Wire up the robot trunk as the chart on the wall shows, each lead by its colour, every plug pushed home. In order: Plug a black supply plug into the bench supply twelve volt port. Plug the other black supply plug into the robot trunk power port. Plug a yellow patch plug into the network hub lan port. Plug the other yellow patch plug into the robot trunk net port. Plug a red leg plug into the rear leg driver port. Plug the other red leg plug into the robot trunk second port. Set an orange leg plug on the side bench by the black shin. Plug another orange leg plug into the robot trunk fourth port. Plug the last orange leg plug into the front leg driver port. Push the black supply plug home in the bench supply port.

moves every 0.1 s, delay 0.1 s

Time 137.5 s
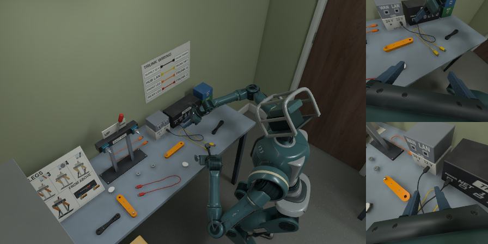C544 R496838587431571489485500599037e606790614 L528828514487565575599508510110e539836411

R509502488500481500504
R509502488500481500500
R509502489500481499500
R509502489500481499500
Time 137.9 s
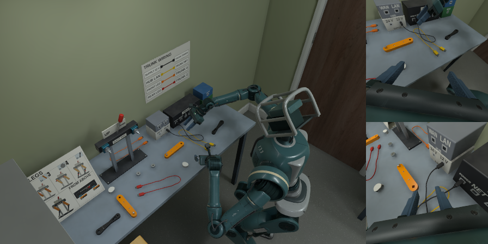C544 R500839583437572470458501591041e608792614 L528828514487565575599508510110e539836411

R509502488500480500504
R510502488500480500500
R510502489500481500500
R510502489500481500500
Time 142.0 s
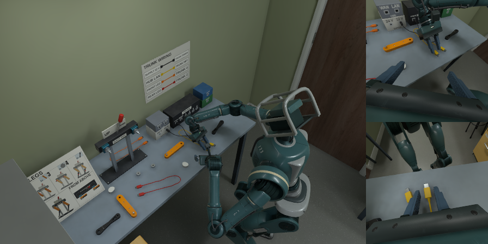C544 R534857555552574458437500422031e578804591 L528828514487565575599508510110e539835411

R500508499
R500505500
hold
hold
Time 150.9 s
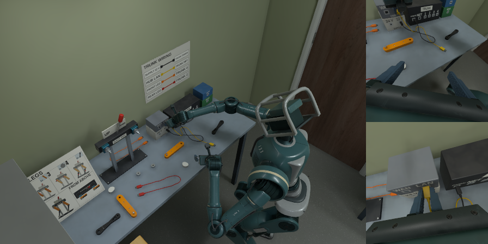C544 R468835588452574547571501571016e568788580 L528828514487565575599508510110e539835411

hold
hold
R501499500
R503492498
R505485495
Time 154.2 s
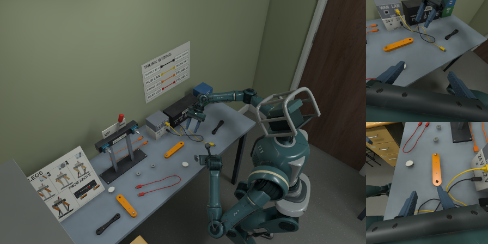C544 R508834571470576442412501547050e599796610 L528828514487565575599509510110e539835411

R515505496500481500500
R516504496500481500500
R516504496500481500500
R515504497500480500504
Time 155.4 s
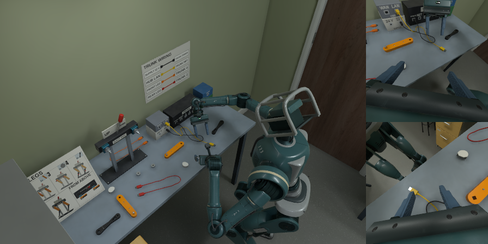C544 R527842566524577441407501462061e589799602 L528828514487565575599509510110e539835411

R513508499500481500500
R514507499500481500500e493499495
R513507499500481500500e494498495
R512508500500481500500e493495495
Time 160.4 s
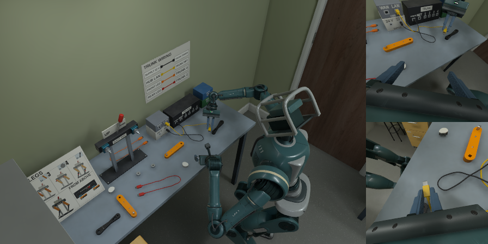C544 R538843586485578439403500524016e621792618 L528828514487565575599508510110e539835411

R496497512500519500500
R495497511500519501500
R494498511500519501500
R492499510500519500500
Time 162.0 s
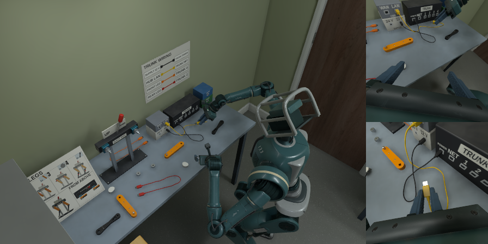C544 R520843599438578489482499598016e627788619 L528828514487565575599509510110e538835411

R487501506500520500500
R487501506500519500500
R487501506500519500500
R487501505500520500500
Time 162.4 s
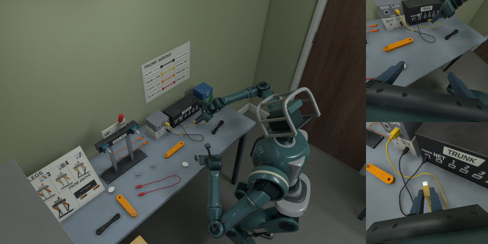C544 R514843602437578507511500599016e620789618 L528828514487565575599509510110e538835411

R487502505500520500500e479501495
R487502504500520501500e475500493
R487502504500519501500
R488503503500519500500
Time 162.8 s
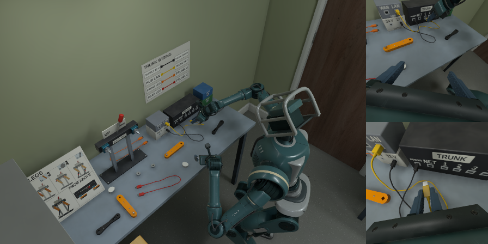C544 R508844603442577525540500592016e610789615 L528828514487565575599509510110e539835411

R488504503500519500500
R489505502500519500500
R490505502500517500500
R490507504501513500500
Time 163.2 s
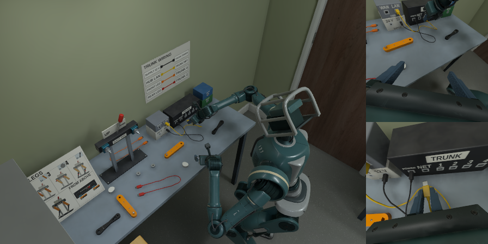C544 R504846605451578540563500577016e599792610 L528828514487565575599509510110e539835411

R489510506500509500500
R490511508500505500500
R492509507
R496505505
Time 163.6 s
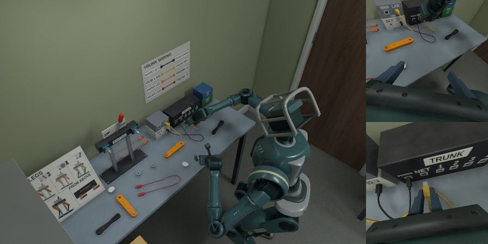C544 R499850608455578544570500571016e594794607 L528828514487565575599509510110e539835411

R499502501
hold
hold
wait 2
R496501503499501500500
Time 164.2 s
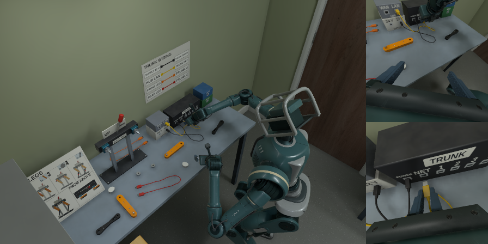C544 R499851608455577544570500571016e594794607 L528828514487565575599509510110e539835411

R493501506
R493501506
R495500506
R495500505
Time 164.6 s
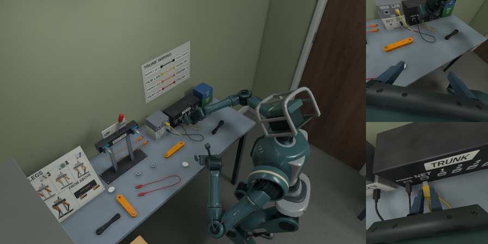C544 R497851610455578544571501571016e592795606 L528828514487565575599509510110e539835411

R494500505
R494500505
R494500506
R493501507
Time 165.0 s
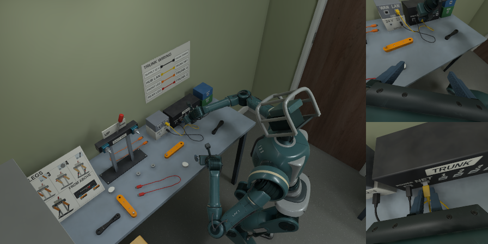C544 R495851612455578544571501571016e591795605 L528828513487565575599509510110e539835411

R493501507
R492501509
R491501510
R493501508
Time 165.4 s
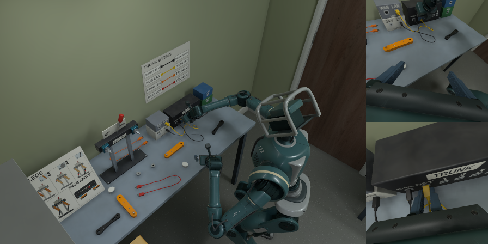C544 R493851613456579543571500571016e590795604 L528828513487565575599509510110e539835411

R493501507
R497501504
R501501500
R501501499
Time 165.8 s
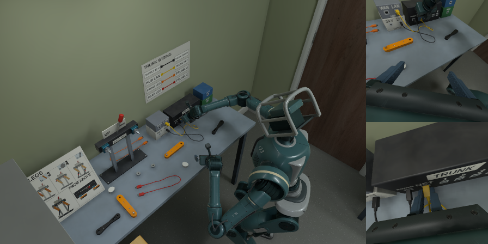C544 R493851613456578544571500571016e590795604 L528828513487565575599509510110e539835411

hold
hold
hold
R501500499500500499510 L494498494500499499486
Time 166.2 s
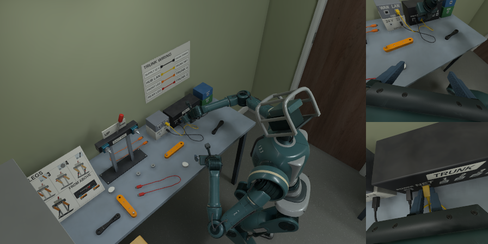C544 R493851613455578544571501571016e591795605 L528828514487565575599509510110e539835411

R501499499499500499509 L487495488500498499463
R502493498e501493502 L479492479500497498500
R505486495 L473490472500496498460
R507479486501497500500 L470488464500494497465
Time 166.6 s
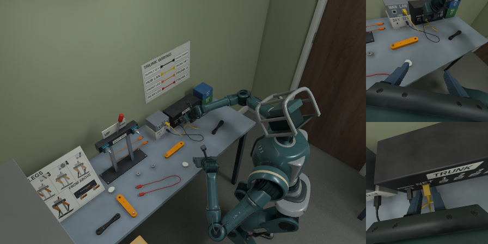C544 R495848612455578543570501571025e591793605 L520825505485565574599506514079e539831404

R508475477501493501504 L468486459500493497466
R509476465501489501500 L471484455500492498500e510483468
R510480457501485501503 L474484453500492498500
R509485451501483501500 L479484451500491499500
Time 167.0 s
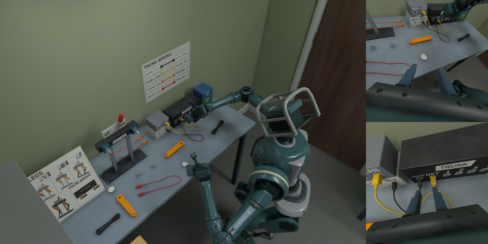C544 R499838597448577537558500581032e595789608 L507818486480566572597502525044e543824389

R508489449500483501503e503493502 L482484450500490499500
R508493447500482500500 L486484448500489500500e528482467
R507496447500482501500 L489484447501488500500e530491474
R506498446500483501500 L492485447501488500500e528503484
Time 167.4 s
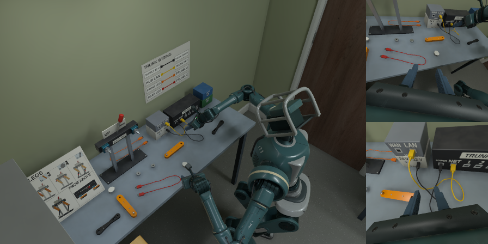C544 R502835575439576523535500594035e595787608 L501811463469565569591501541045e555816375

R505498446500483501505 L493485447500488500500e524512493
R505499446500482501500 L495488452500489500500e518514499
R505500446500482501500 L497490460500490501500
R504501446500483502500 L498493471500493500500
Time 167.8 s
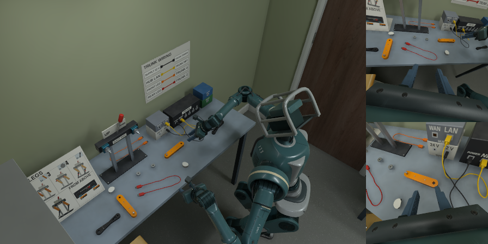C544 R504834551434574506509500600040e590788605 L499804443457564564584502555045e564822373

R504501446500483502505e483501487 L499496481500495500500
R504502445499482501500 L499499491
R505501446499482501500
R505502447499483502500
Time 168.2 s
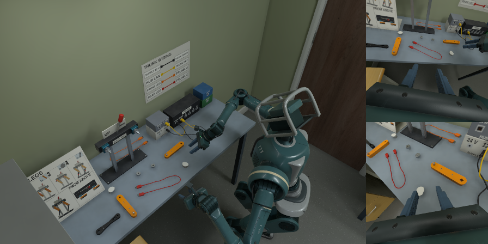C544 R506835527433573488483500599045e582789598 L498803438454564562581502558045e565823374

R505502448499483502500e482503481 L500500500
R505501454499485501500e483499481
R504500462500487501500
R503501473500491501500
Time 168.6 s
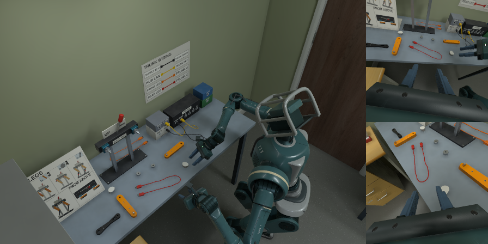C544 R508835507435571473461500592045e575789590 L498803438454564562581502558045e565823374

R502501483499494500500
R501501491499497500500
hold
hold
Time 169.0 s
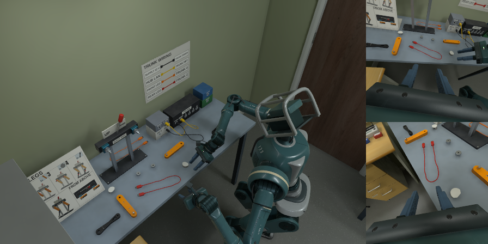C544 R508836502437571469456501590045e573790588 L498803438454564562581502558045e565823374

hold
B501501500
B505504499
B511510498
B518516497
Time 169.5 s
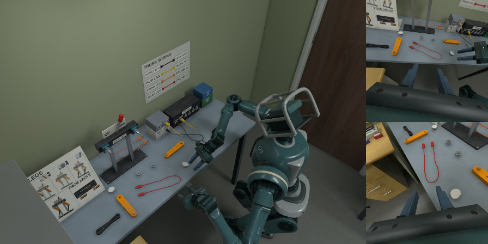C544 R506836502437571469457501590045e571790588 L496803438454564562581502558045e562823373

B523521495
B528524494
B532528494
B535531494
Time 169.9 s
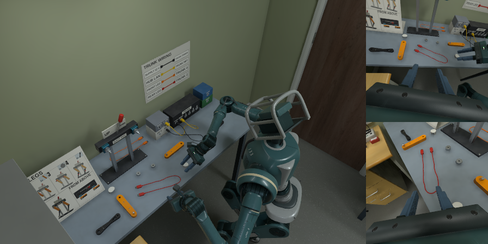C544 R491836499436571470458501591045e558790583 L480803435455564563582502557045e545823369

B538534493
B540535492
B540536492
B540536492
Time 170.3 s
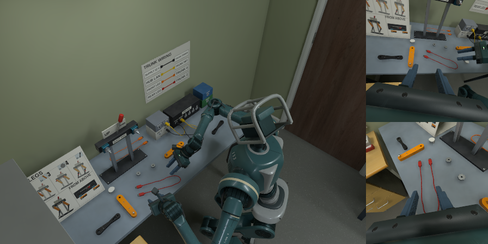C544 R470836494436571471460501592045e538790577 L457803430457564564584502555045e521823363

B539535492
B538533493
B535531494
B531528494
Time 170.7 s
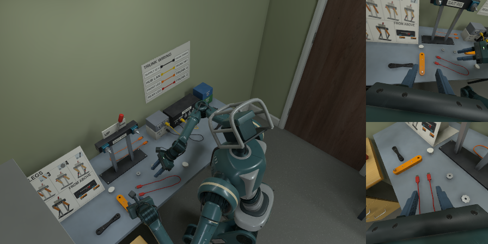C544 R449836490435571473462501593045e520790572 L435803427458564564585502553045e498823358

B527525494
B523520495
B517515497
B511510498
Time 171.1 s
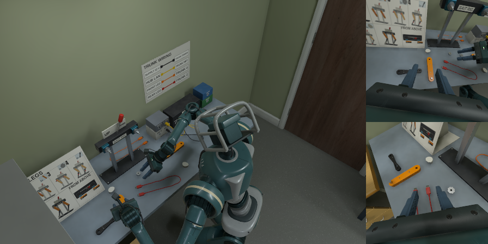C544 R437836488435571474464501593045e508790569 L421803425460564565586502552045e483823355

B505505499
hold
hold
hold
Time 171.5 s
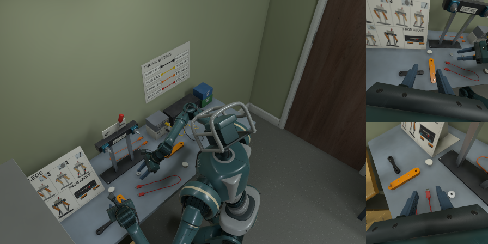C544 R435836488434571474464501593045e507790568 L420803424459564565586502552045e481823355

hold
R500507499500500500507
R501515498500500500517
R502523497
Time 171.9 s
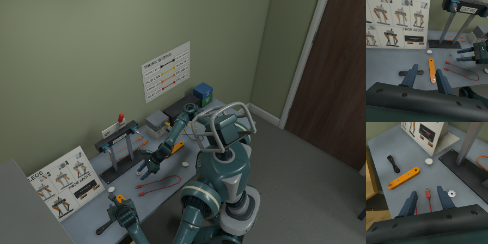C544 R435839487434571474464501593059e506792568 L420803424459564565586502552045e481823355

R502527497
R502523497500499501500
R502516497
R501508499
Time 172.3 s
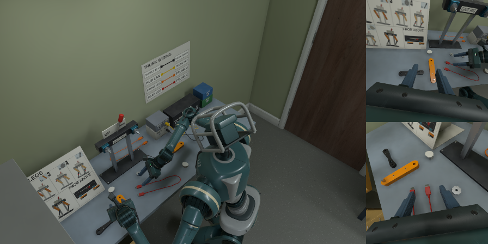C544 R436849486434570474463500593062e507799567 L420803424459564565586502552045e481823355

hold
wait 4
R500499499
hold
hold
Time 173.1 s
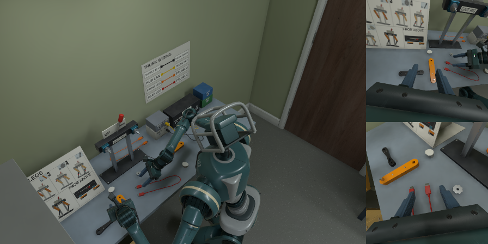C544 R436849486434570474463500593062e507800567 L420803424459564565586502552045e481823355

hold
R496506498500501500490e496500495
R493512497500501500476
R491516496
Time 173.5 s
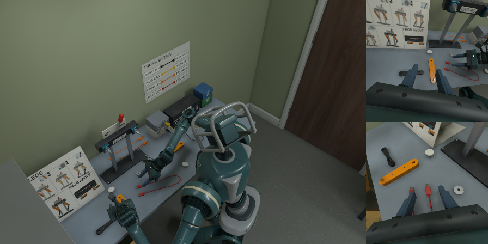C544 R434851485434571474464500593048e506800565 L420803424459564565586502552045e481823355

R491517496501501500485
R493515497
R497512499
R499509500
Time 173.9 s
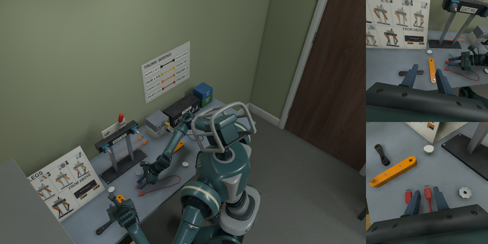C544 R432858484434571476465499594033e504804562 L420803424459564565586502552045e481823355

R500508500
R500505500
R500503500500500499497
R500503500500500499500
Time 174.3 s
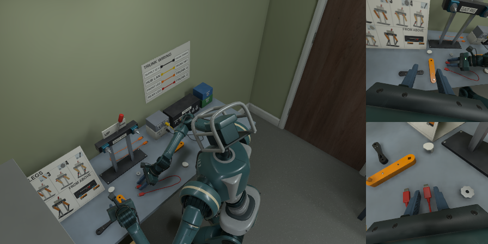C544 R432859484434571475464500593031e505806562 L420803424459564565586502552045e481823355

R500503501500500500469
hold
hold
hold
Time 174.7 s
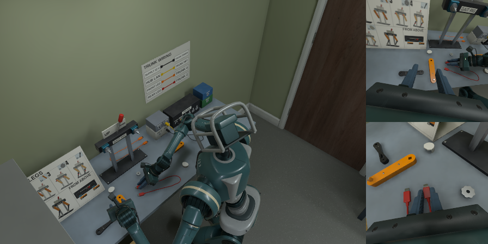C544 R432859484434570475464500593016e505806562 L420803424459564565586502552045e481823355

hold
hold
R500494501
R501484502500501499500
R505470504500501498500e499479507
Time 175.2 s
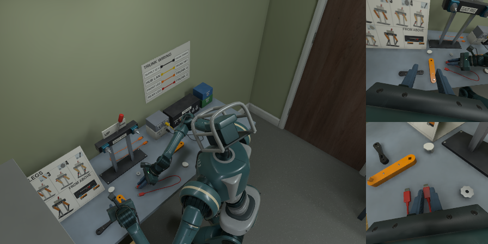C544 R432856484434571475465500594016e505804562 L420803424459564565586502552045e481823355

R511462507500501497500e501471511
R516456512500502496500e506468516
R520454516500503495500e510467518
R523453518500503495500e513468518
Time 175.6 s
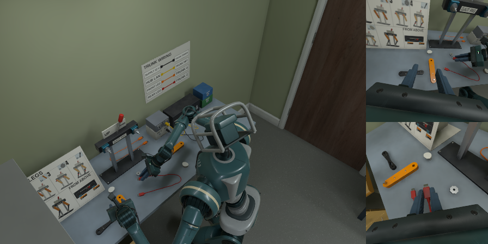C544 R438838489437574477468502595016e507791569 L420803424459564565586502552045e481823355

R524453519499503495500e517468518 Le500501500
R525455521499503494500
R526457523500503493500
R528460526499503493500
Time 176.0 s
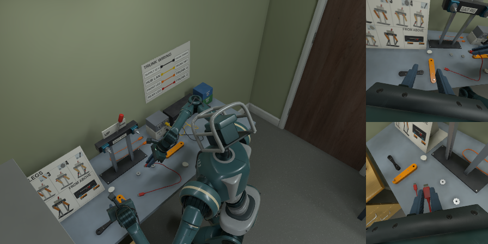C544 R449819498442579479472506596016e515778577 L420803424459564565586502552045e481823355

R530463530499503493500
R532468534499503494500
R533471536499503494500
R534474537498504494500e545490519
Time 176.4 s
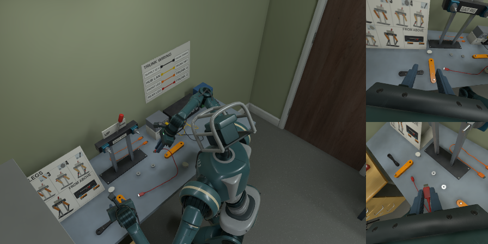C544 R463804512448583480477510597016e531772586 L420803424460564565586502552045e481823355

R535477538498504494500
R536480539499504495500
R537484539499504495500
R539488539498505495500
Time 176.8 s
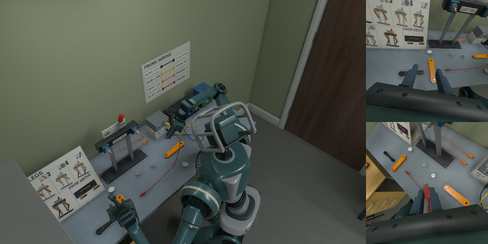C544 R479795528453586480484514598016e552771592 L420803424460564565586502552045e481823355

R541491539498505496500
R541495539499505497500
R541498539499505497500
R541500539499506498500
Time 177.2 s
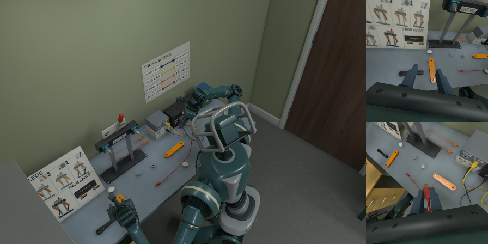C544 R496793545455588482492517598016e578777593 L420803424460564565586502552045e481823355

R541502540500507499500
R541505540500507499500
R541507539500507500500
R539510539501508501500e551519470 Le500501500
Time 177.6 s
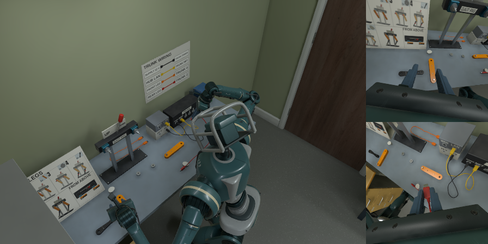C544 R514794562454587486502517598016e604783584 L420803424460564565586502552045e481823355

R538513539501509501500e545520468
R537516540501510502500e540520465
R536518540502510502500
R535520539503510503500
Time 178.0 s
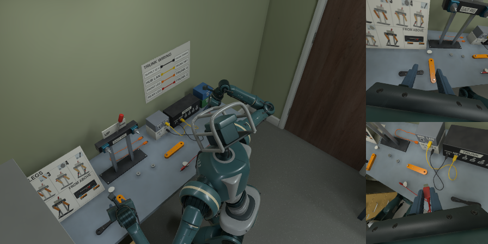C544 R530801579449586494515516598016e622792568 L420803424459564565586502552045e481823355

R534523539504511503500
R533524539504512503500e520514467
R531525540504513503500e515514471
R527527542505513504500e511511476
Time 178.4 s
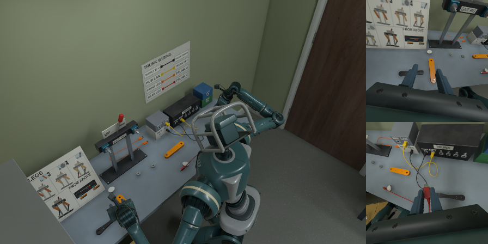C544 R545811596445583508531512594016e631798554 L420803424460564565586502552045e481823355

R522528544506513503500e507510483
R515529546506513503500e502510492
R509530548506512503500e498506501
R504530549506511503500e495505508
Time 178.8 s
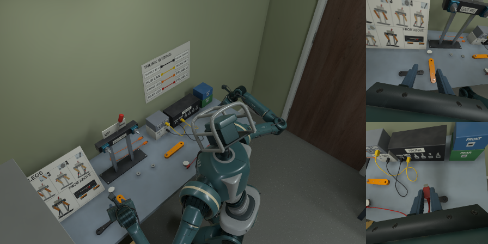C544 R552824616444579525548507587016e632802550 L420803424459564565586502552045e481823355

R500529550506512503500e492505513
R499528550506512503500e490504516
R498527550506512502500e488501520
R497526548505511502500e486500522
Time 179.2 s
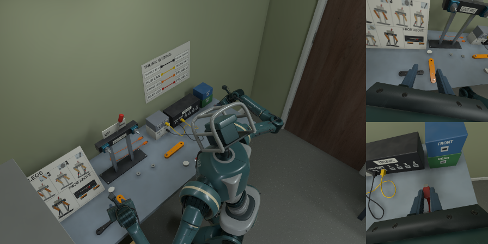C544 R553837638447574540562502578016e628803556 L420803424459564565586502552045e481823355

R495524544505510502500e485499522
R493521535504507502500e485499520
R492517526503505501500e487498517
R491512517e489498514
